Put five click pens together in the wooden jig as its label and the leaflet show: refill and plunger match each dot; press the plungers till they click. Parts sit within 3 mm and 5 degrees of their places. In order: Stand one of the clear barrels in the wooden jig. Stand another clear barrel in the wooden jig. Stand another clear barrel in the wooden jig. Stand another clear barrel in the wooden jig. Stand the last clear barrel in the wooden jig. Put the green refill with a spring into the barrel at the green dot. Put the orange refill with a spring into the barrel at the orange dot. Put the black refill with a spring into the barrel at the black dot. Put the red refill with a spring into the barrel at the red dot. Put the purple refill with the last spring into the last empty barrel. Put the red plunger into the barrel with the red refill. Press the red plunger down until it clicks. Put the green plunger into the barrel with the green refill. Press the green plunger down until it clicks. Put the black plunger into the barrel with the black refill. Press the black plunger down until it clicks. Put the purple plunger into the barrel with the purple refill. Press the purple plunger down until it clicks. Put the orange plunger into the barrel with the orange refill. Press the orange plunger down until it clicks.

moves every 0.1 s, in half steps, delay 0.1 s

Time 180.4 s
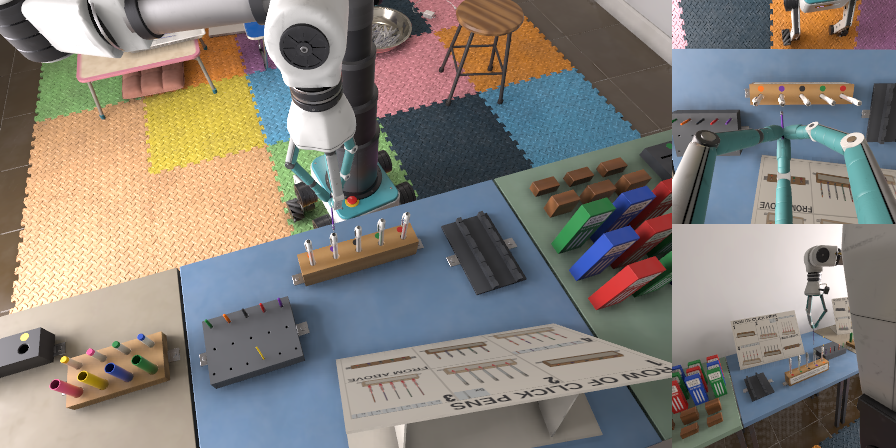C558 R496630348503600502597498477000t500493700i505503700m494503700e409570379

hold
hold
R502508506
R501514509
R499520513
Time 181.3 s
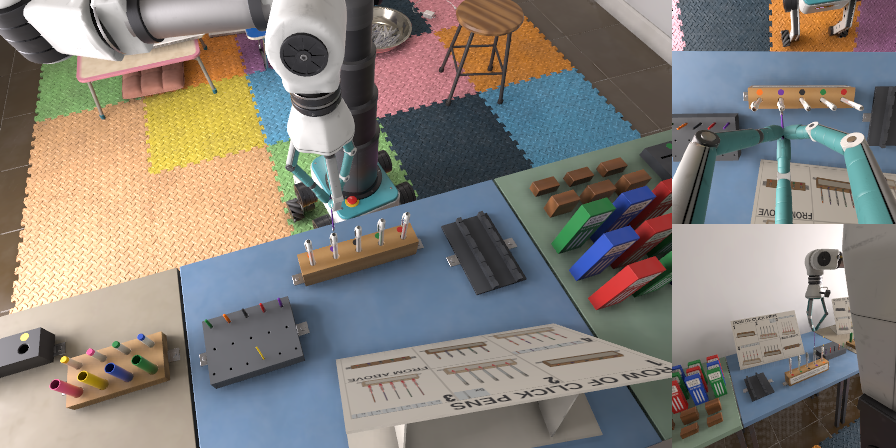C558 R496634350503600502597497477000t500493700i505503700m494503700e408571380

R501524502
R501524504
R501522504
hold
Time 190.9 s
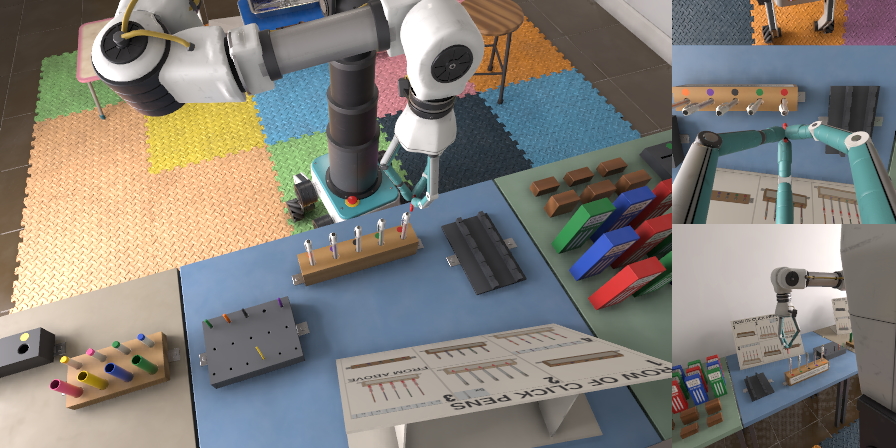C558 R530646358500600500597500477002t500495699i506504699m492505699e440584367

hold
R501502502
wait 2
R500508507
R498514511
R496518515
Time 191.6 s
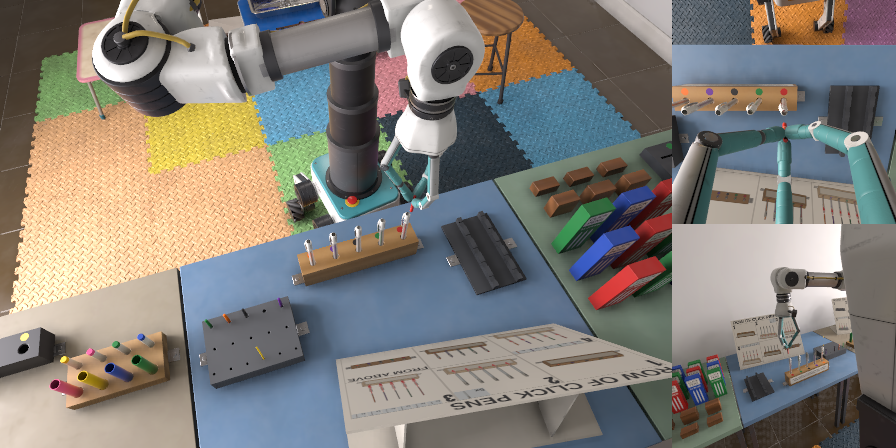C558 R531646358500600500597500477002t500495699i506504699m492505699e440584368

R496520515
R498520511
R500522507
R502524503
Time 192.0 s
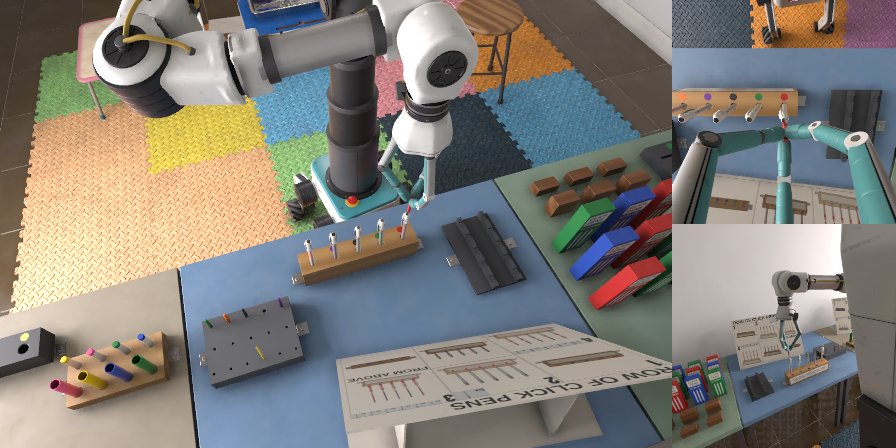C558 R530649360500600500597500477002t500495699i506504699m492505699e439586368

R501524502
R501518502
hold
hold
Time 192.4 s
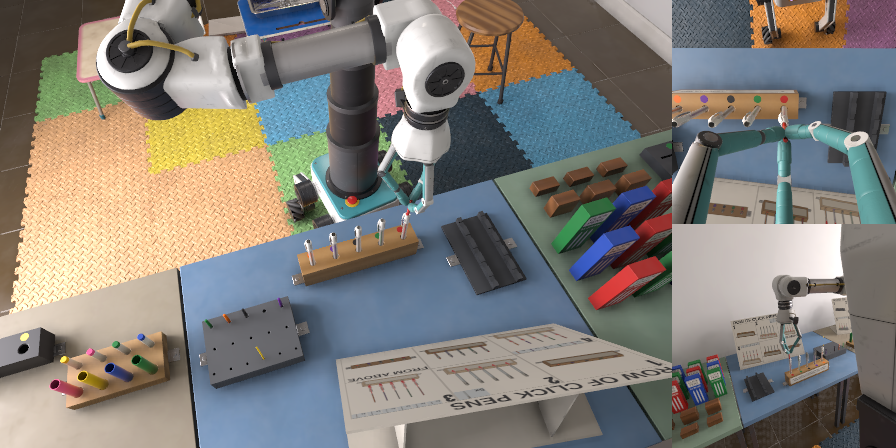C558 R530652360500600500597500477002t500495699i506504699m492505699e439587369

hold
R502510503
R502520503499500503500
R502528503
R502528503501500504500
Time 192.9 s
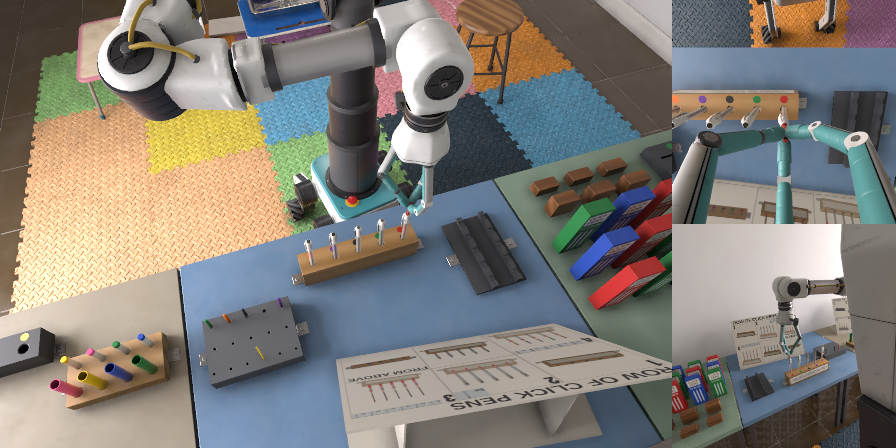C558 R530654360500600500597501477002t500495699i506504699m492505699e440588369

R502528503501500504500
R502528503t500502500i497499499m503498499
R501520502499500503500t500501500i499500500m501499500
Rt500499500i501500500m499500500
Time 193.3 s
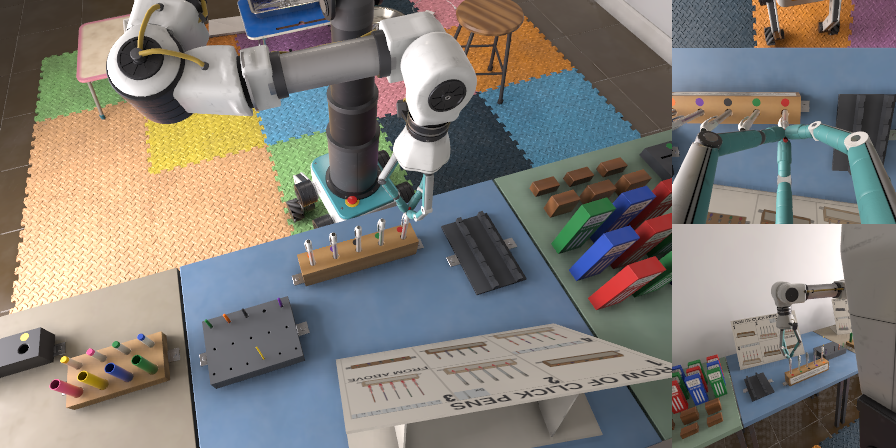C558 R530659360497600501597503477002t500495700i506504699m492505699e441590369

Ri501501500m499501500
R502502503t500498500i502501500m498501500
Rt500497500i502501500m498501500
Rt500496500
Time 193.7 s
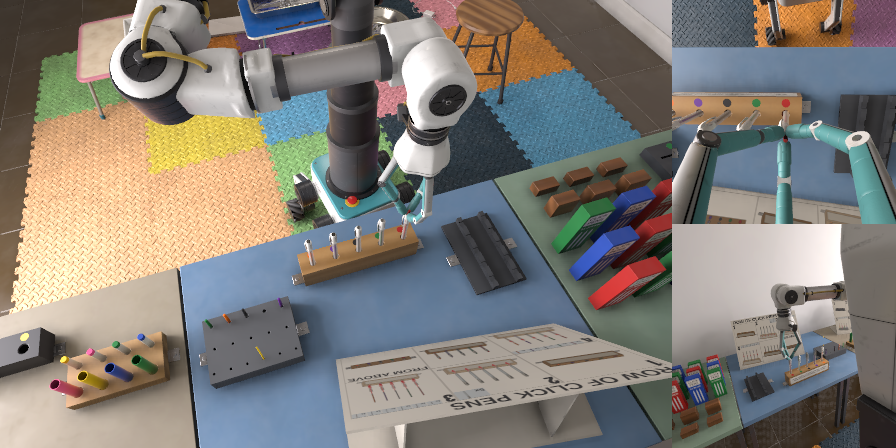C558 R530660360497600500597503477005t500494700i508505699m490506700e441590369

Rm501499500
hold
Rt500499500
hold
hold
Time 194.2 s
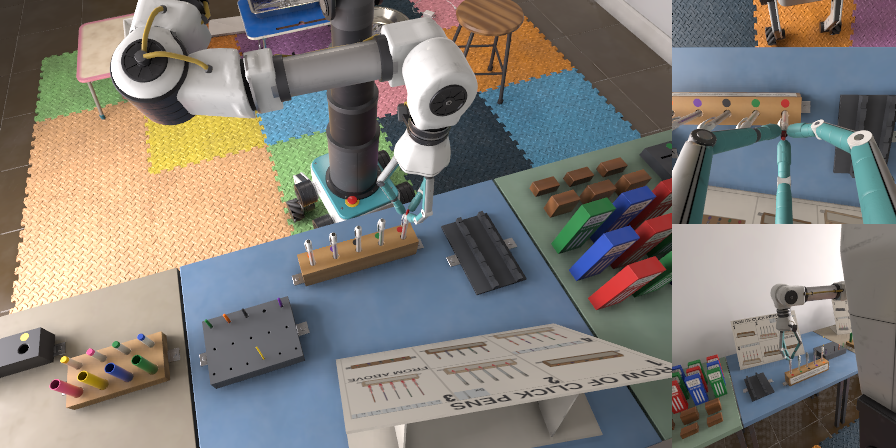C558 R530660360497600500597503477009t500489700i509505700m491506700e441590369

R499490503499500498500
R499482503
R498476501499500496500
R500478500499500496500
R499486498499500496500
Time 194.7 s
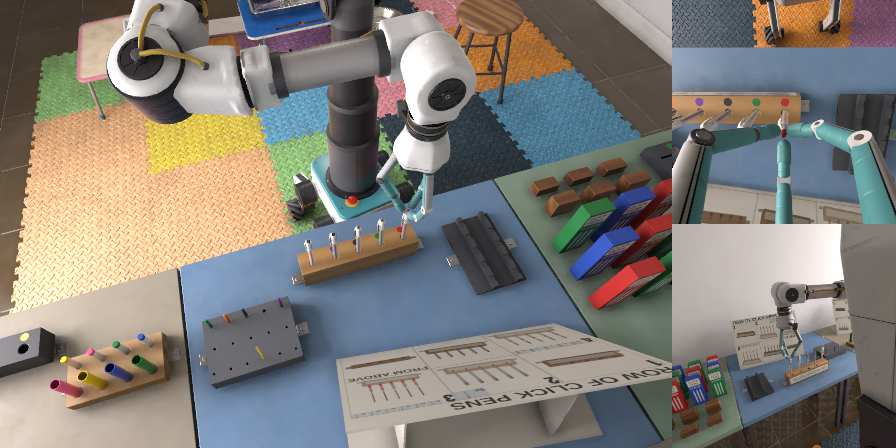C558 R530657360498600500597502477009t500489700i509505700m491506700e440589369

hold
hold
Rt500503500i498498500m503498500
R502500503t500505500i496497500m504497500
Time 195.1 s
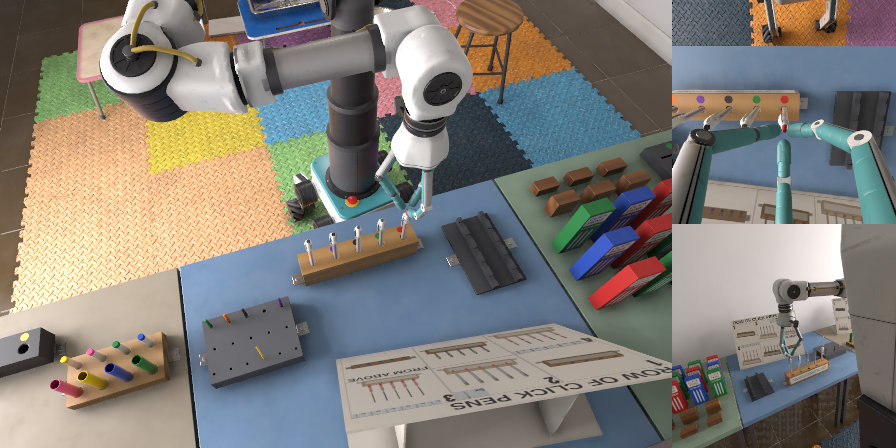C558 R530655360500600500597500477009t500489700i509505700m491506700e439589369

Rt500505500i496498500m505497500
Rt500505500i495498500m505497500
Rt500503499i496498499m504498499
Rt500506498i493496497m507496497
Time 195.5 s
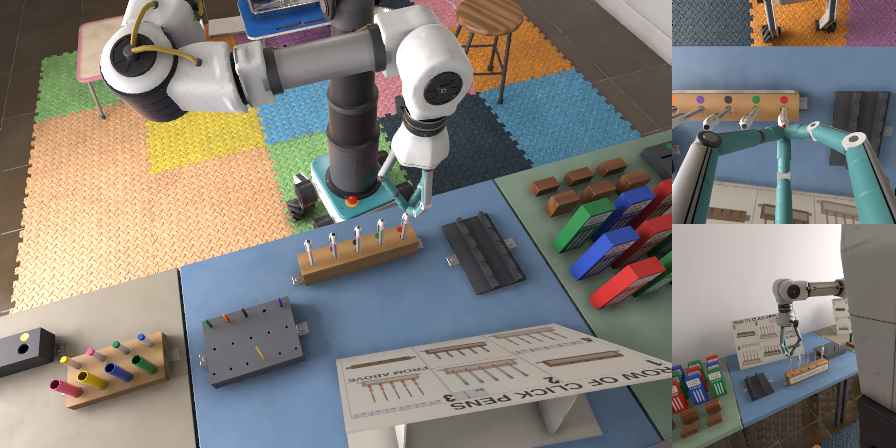C558 R530655360500600500597500477000t500495700i505503700m495503700e439589369

R501504502t500506498i493496497
R501514502t500506498m507496497
R501526502
R499536503
R501534502t500507497i491495496m509495496
R499492503t500511496i486492494m514492494
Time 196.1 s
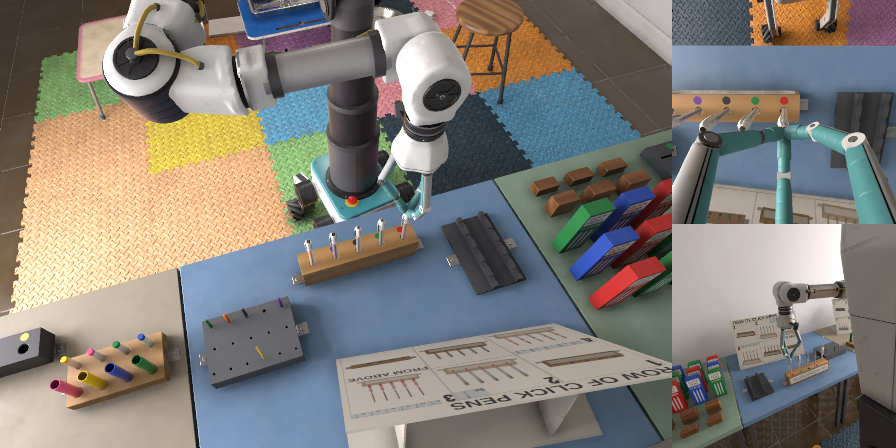C558 R530658360500600500597500477000t500495700i505503700m495503700e439590370

R499450503t500508497i490494496m510494496
R499444503
R502462503t500508497i490493496m510493495
Rt500510497i488492495m512492495
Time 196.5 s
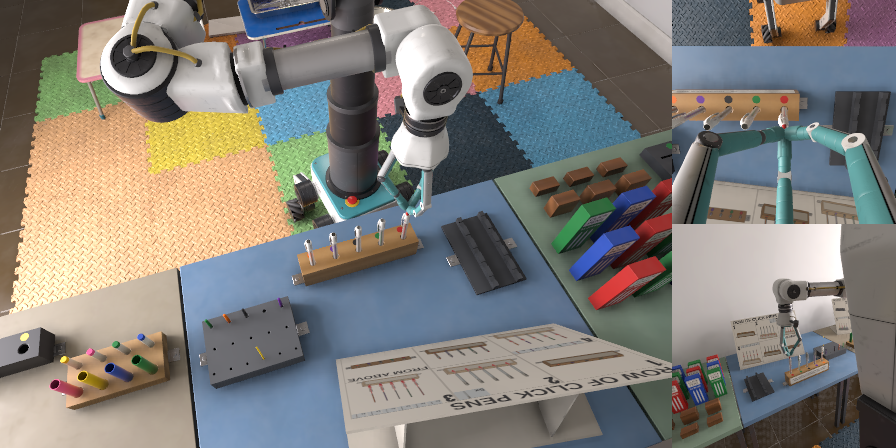C558 R530653360500600500597500477000t500495699i504503700m496503700e439588369

Rt500511496i487492494m513492494
Rt500512495i485491493m515491493
hold
R498488501e495478493
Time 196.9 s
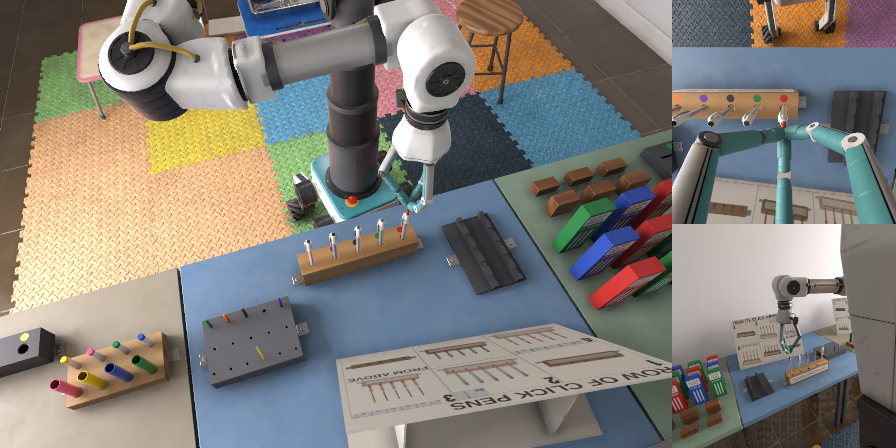C558 R530652360500600500597500477000t500496699i504503700m496503700e439588369

R498464501t500508497i489493495m511493495
R483450493t500506498i491494496m509494496
R454454483t500499499i498499498m502499498
R422470468t500492500i506503499m494503499
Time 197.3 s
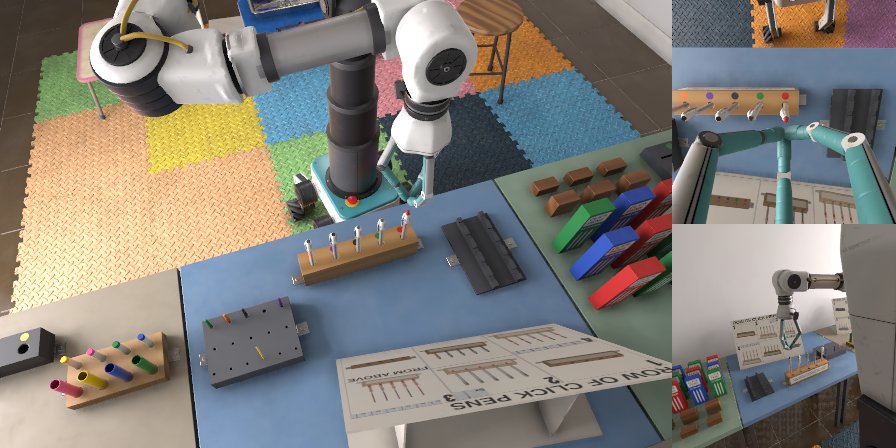C558 R528646359500600500597500477000t500494699i505503700m495503700e437583368

R397486457t500490500i508505500m492505500
R385496450i507504501
R380502449t500497500
R380502449t500501500i501500500m499500500
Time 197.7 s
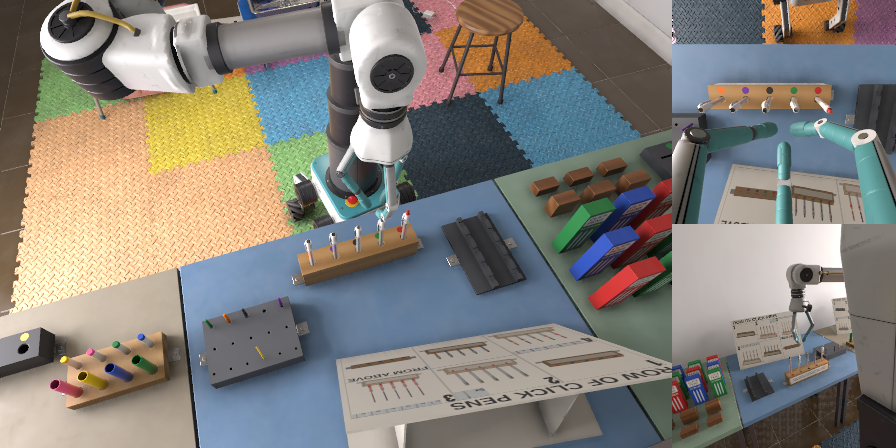C558 R509644351500600500597500477017t500485699i512508700m488508700e421579373

R380504449t500501500
R382502448
R382502448
R380502449
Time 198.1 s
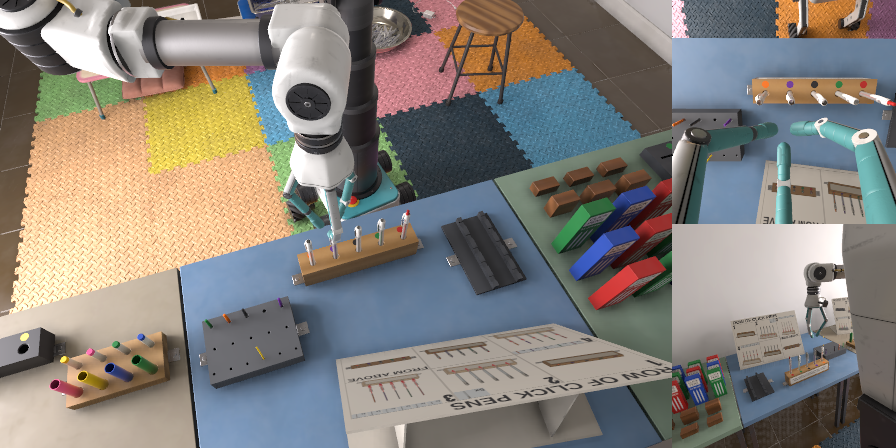C558 R492644343500600500597500477016t500486699i513507699m487507700e409575379

R380502449
R380502449
R380502449
R384506451e457462537
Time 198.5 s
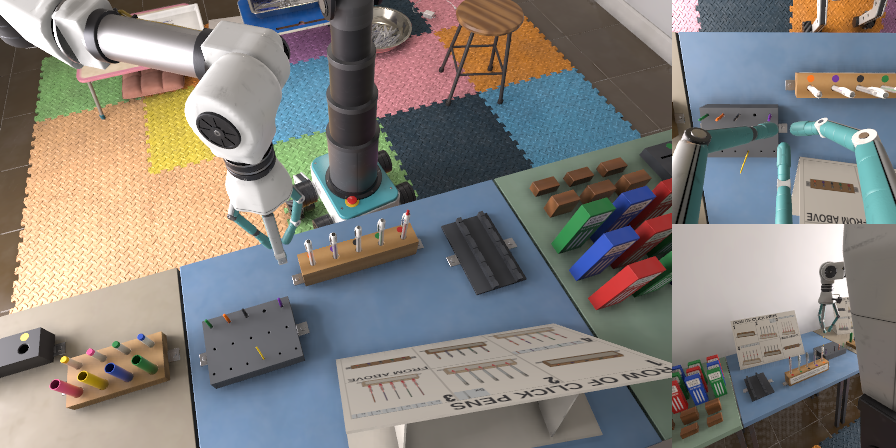C558 R469645332500600500597500477016t500486699i513507699m487507700e396568389

R391516454
R404530459
R421548467
R436562474
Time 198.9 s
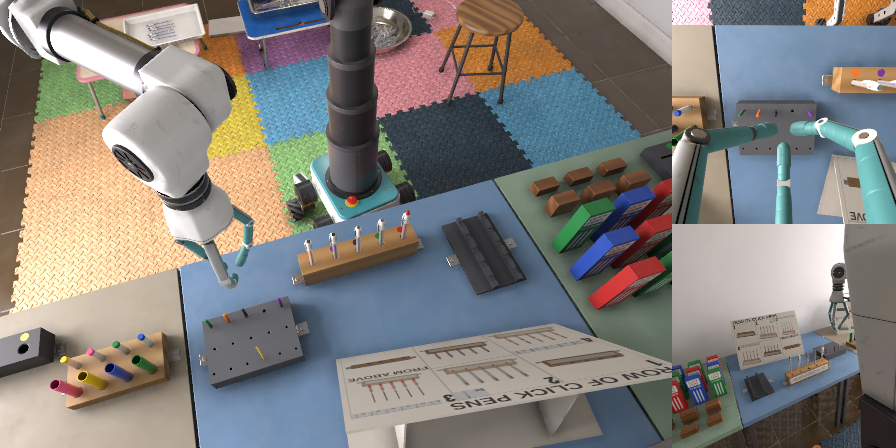C558 R453648326500600500597500477016t500486699i513507699m487507700e392565393

R445570477
R449574479
R450576481
R454574483
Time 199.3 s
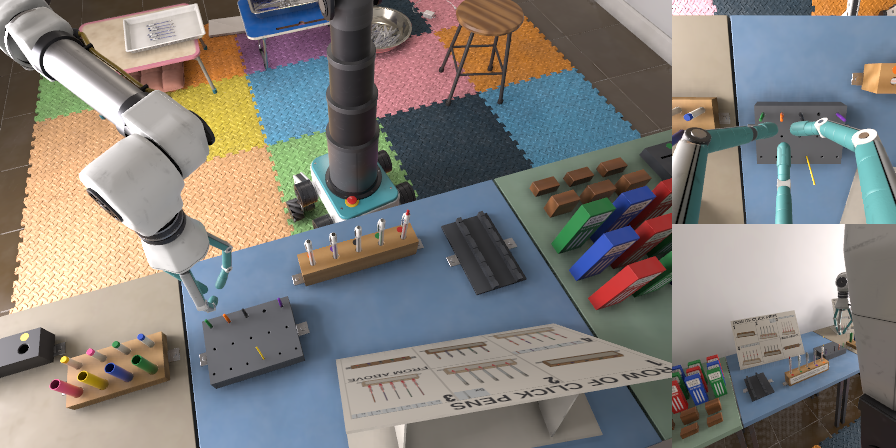C558 R443661321500600500597500477016t500486699i513507699m487507700e391567394

R457570483
R467554487
R478534493
hold
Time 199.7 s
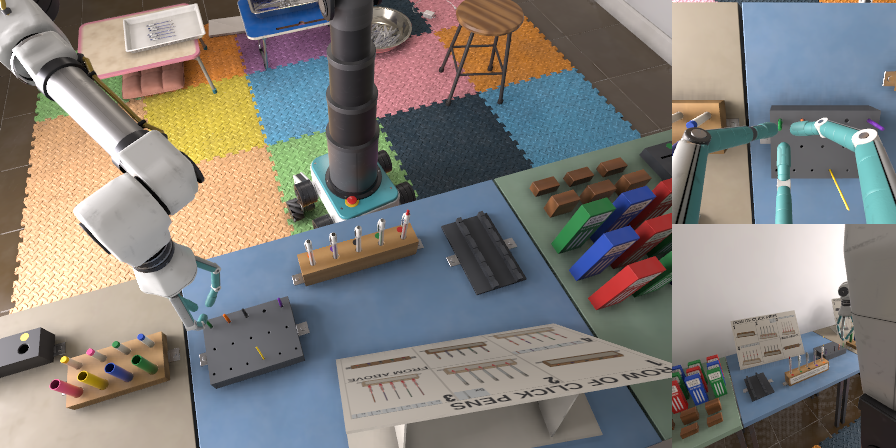C558 R436671318500600501597500477016t500486699i513507699m487507700e392570394

hold
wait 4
R502498503
hold
hold
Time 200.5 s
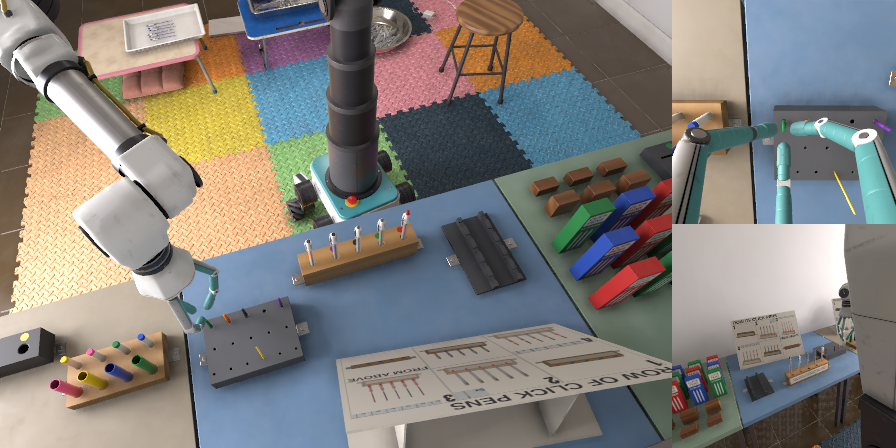C558 R436671318500600500597500477016t500486699i513507699m487507700e392570394

hold
R502516499
R502530496
R502540496
R503536498
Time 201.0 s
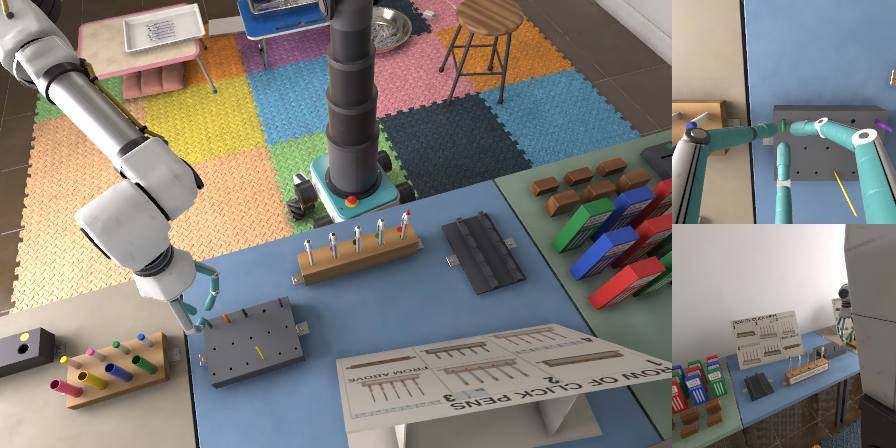C558 R436674317500600500597500477016t500486699i513507699m487507700e394572393

R502532499
R501528502
R501520502
hold
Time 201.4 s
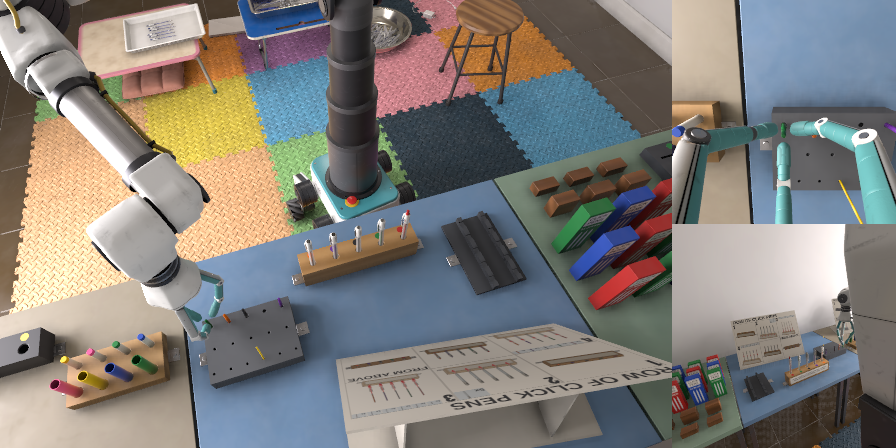C558 R436679317500600500597500477016t500486699i513507699m487507700e395574392

hold
Rt500502500i498499500m503498500
Rt500504500i496498500m505497500
Rt500504500i496498500
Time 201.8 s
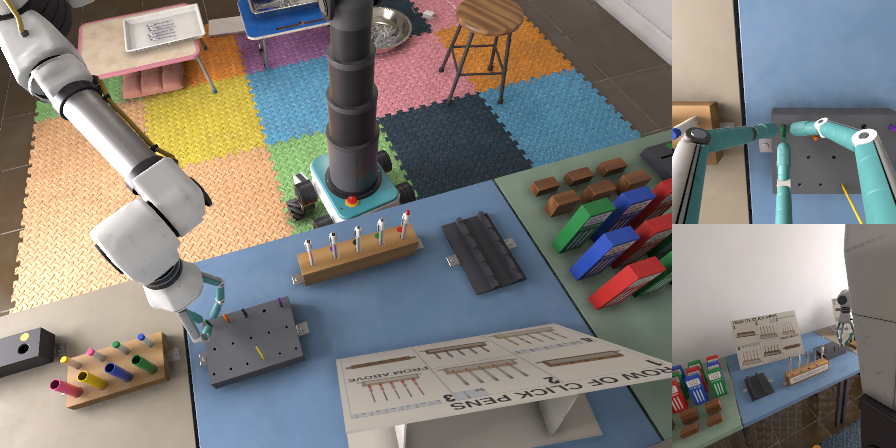C558 R436680317500600500597500477013t500487699i512507699m489506700e395574392

Rt500504500i496498500m505497500
Rt500504500i496498500m505497500
Rt500504500i496498500m505497500
Rt500501500i498499499m502499499
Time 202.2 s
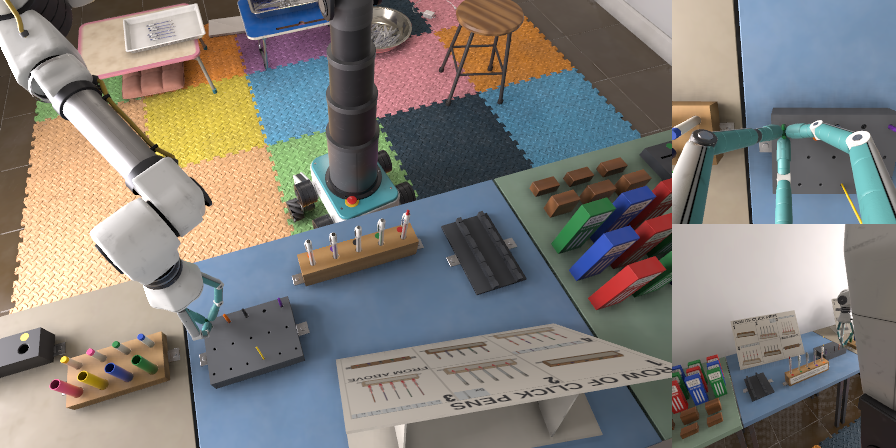C558 R436680317500600500597500477003t500492700i508505700m494503700e395574392

Rt500502499i496498498m504498498
hold
Ri497498499
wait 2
R499480503
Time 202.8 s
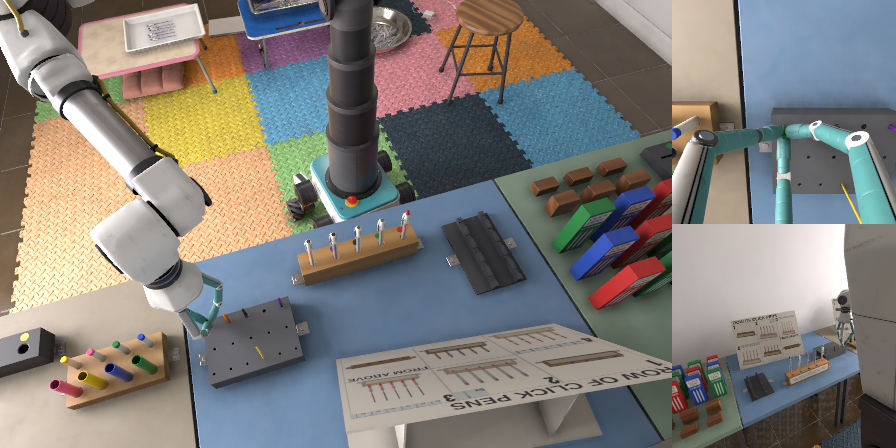C558 R436680317500600500597500477003t500492699i507504700m495503700e395574392

R499456503
R501424502
R503402505
R512386506
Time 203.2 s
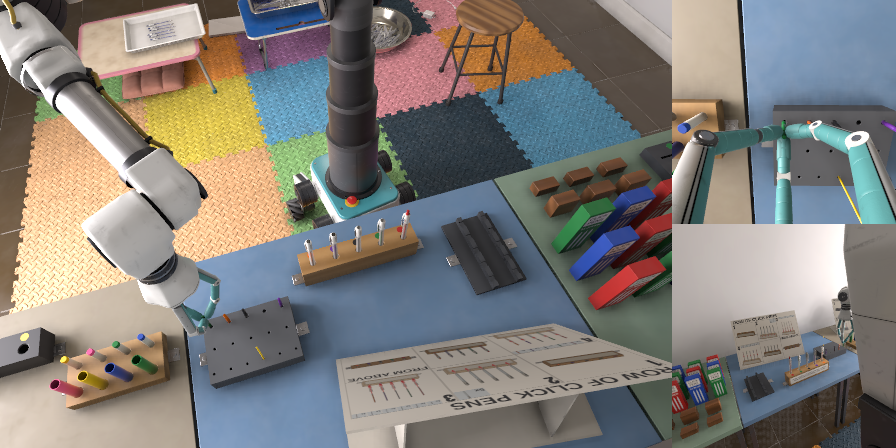C558 R436672317500600500597500477003t500492699i507504700m495503700e393570394

R524382513
R550398524
R578422539e501478494
R601452547
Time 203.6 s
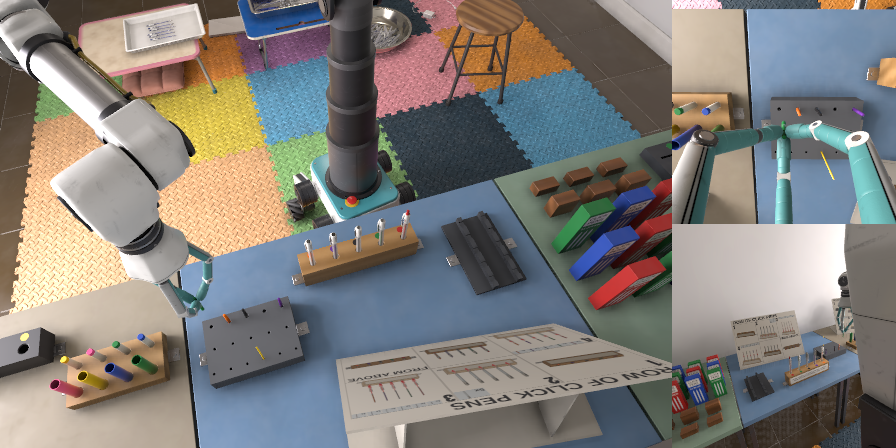C558 R440655318500600499597500477003t500492699i507504700m495503700e391566395

R612474554
R619486556
R620490558
R619490556
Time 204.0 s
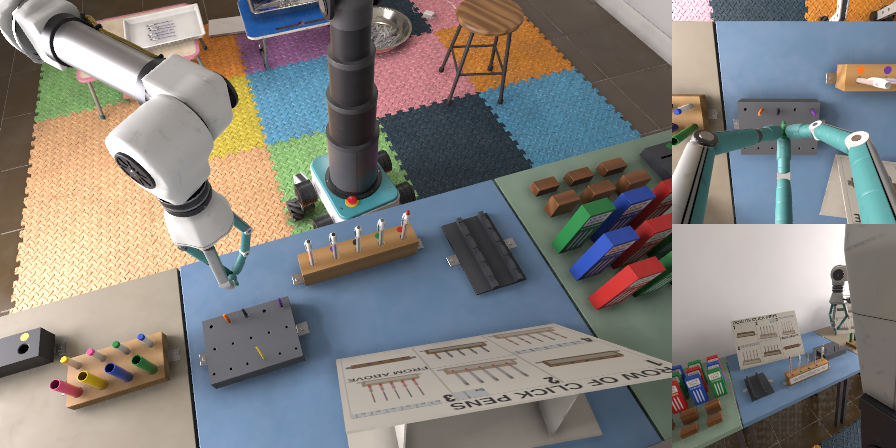C558 R460648327500600500597500477003t500492699i507504700m495503700e395567391

R619490556
R620492558
R620490558e551516458
R620490558
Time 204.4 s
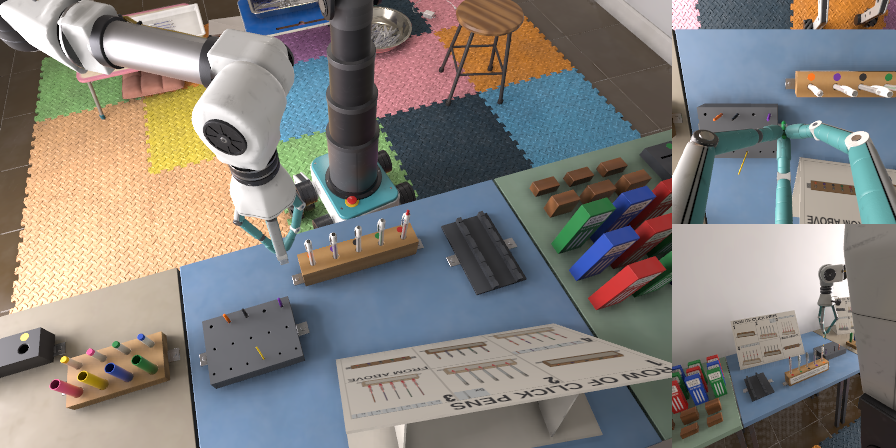C558 R480646337500600500597500477003t500492699i507504700m495503700e403572384

R619490556
R619492556502500499500
R615492554
R605496549
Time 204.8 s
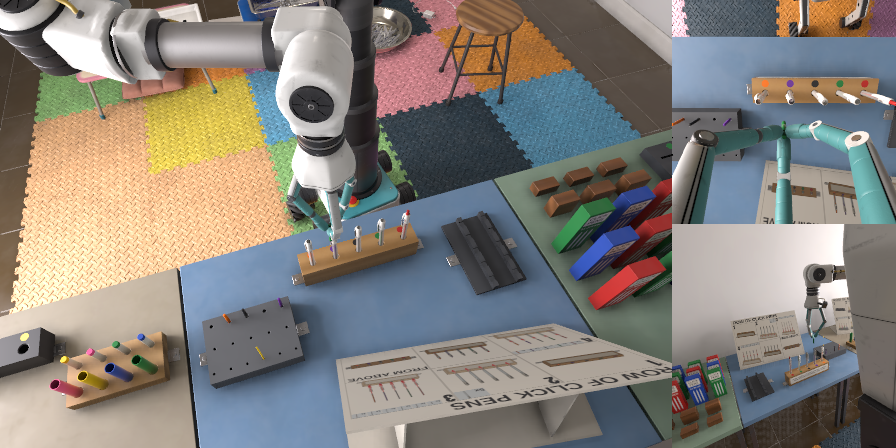C558 R499645346500600500597500477003t500492699i507504700m495503700e415577376

R591502544
R579508540
R568512536
R549510525
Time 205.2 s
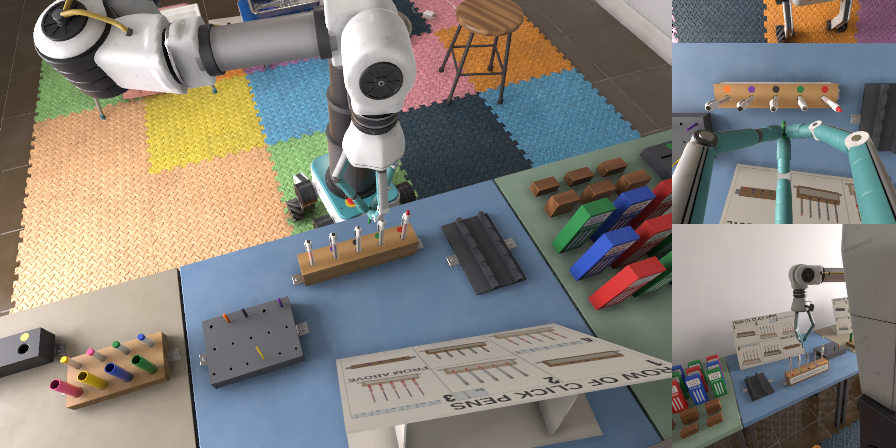C558 R513645352500600500597500477003t500492699i507504700m495503700e424580372

hold
hold
hold
hold
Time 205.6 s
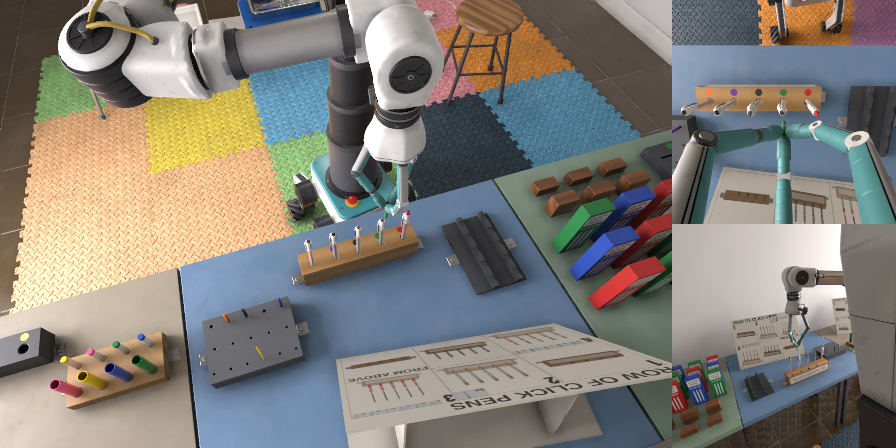C558 R519646355500600500597500477003t500492699i507504700m495503700e429582370

hold
R499506506
R497512509
R496518512
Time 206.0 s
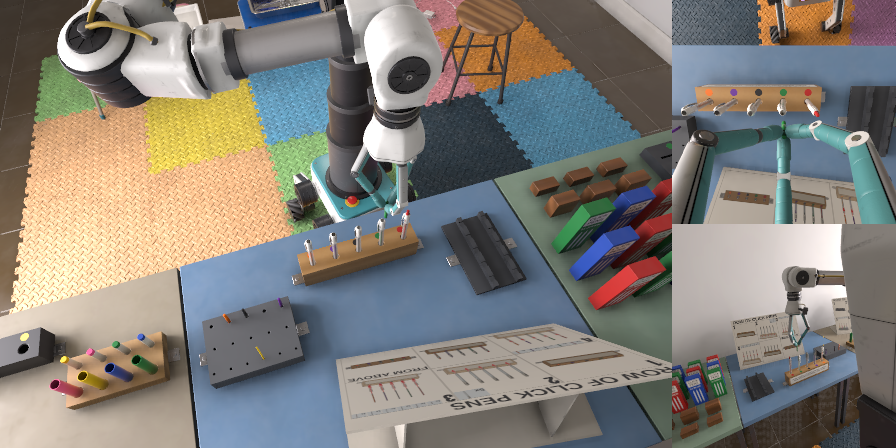C558 R519646355500600501597500477003t500492699i507504700m495503700e429583371

R496518512
R498520508
R499522506
R499524503
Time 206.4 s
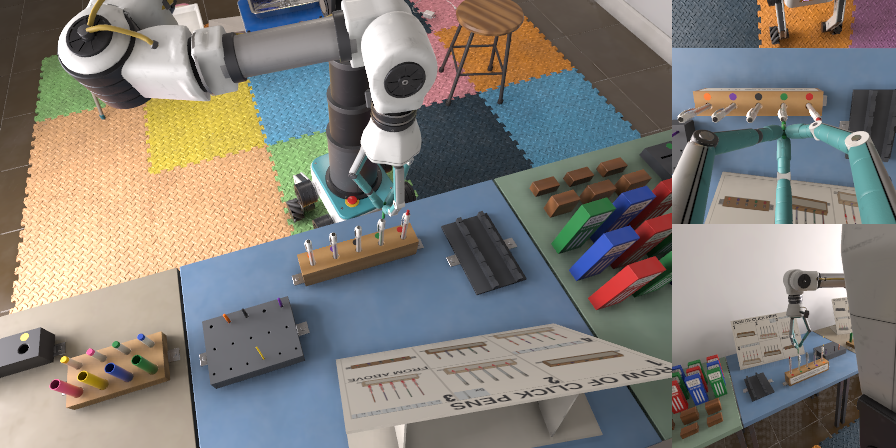C558 R518649356500600500597500477003t500492699i507504700m495503700e428584371

R499524503
R501518502
hold
hold
